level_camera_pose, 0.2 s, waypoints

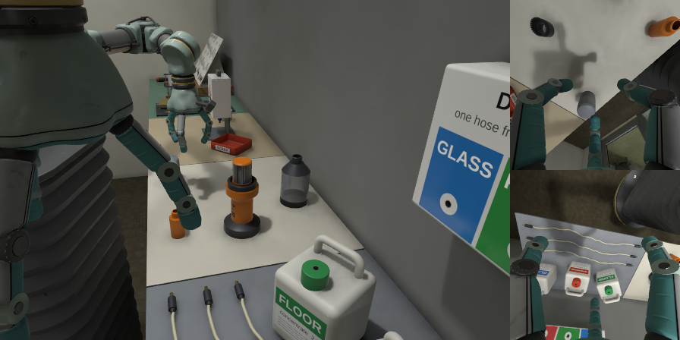R -127 166 212, 0 100 0, 7 0 100, 142, tips 0 -82 147, 71 41 147, -71 41 147. L -180 355 894, 0 100 0, -7 0 -100, 75, tips 0 46 147, 39 -23 146, -39 -23 146. Base. Camera 526, 1 44 90, 100 -2 0
R468542303500600500507500600142t500500500i500500500m500500500 L455589473500600500493500400075t500500500i500500500m500500500 B500500500

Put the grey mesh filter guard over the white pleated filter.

L444593486500600500493500400075
